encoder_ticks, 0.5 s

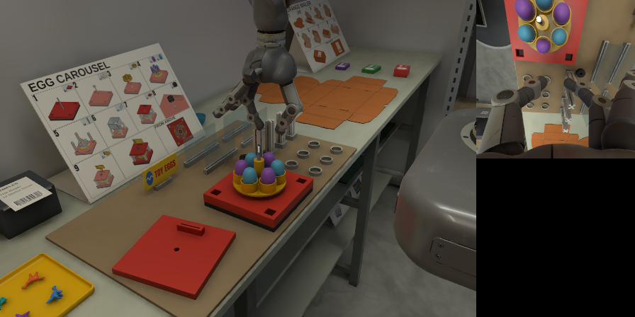R joints 37 33 17 111 -26 43 -26, 532 -196 948, 2 0 -100, 100 6 2, 30, tips 0 -28 176, 30 123 159, 0 26 178, -30 120 161. Torso joints 820. Base. Camera 87 510 1314, 53 -70 -48, -81 -59 -4
2471,2423,2246,3311,1752,2541,1757,30,0,-28,176,30,123,159,0,26,178,-30,120,161,820,0,0,2048

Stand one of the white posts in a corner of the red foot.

2505,2520,2228,3144,1741,2606,1678,31,0,-27,176,30,126,156,0,25,178,-30,126,157,820,0,0,2048
